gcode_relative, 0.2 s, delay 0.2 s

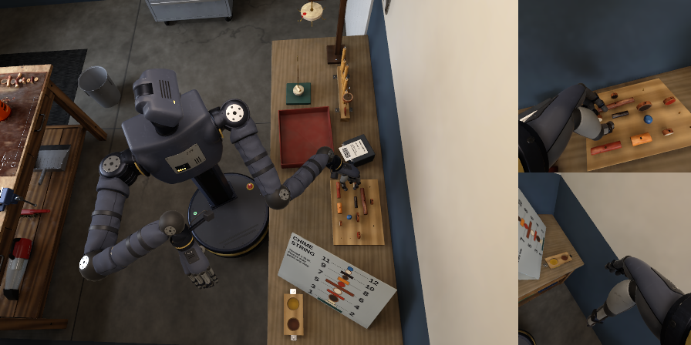R 497 -74 1263, 0 0 -100, 100 0 0, 96, tips 15 -12 123, 21 106 124, 4 106 125, -13 107 122, -28 104 102. L 386 567 892, 40 -14 -90, -34 -94 0, 11, tips 15 -28 124, 15 -65 125, 7 -43 74, -10 -40 66, -22 -39 60. Camera 783 125 2424, -39 7 -92, 43 90 -12

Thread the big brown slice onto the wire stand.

T2 G91 G1 X32.5 Y-6.1 Z-9.9 A-0.2 B0.0 C-1.5 S11.5
